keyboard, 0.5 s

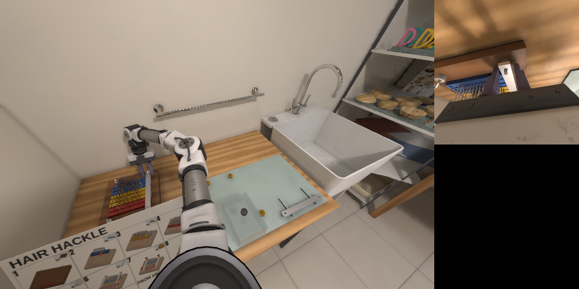R -358 608 462, 11 94 -33, 94 1 34, 31. Base. Camera 1419, 0 66 75, 100 0 0

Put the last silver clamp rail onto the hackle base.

> d8 r31 s3 x2
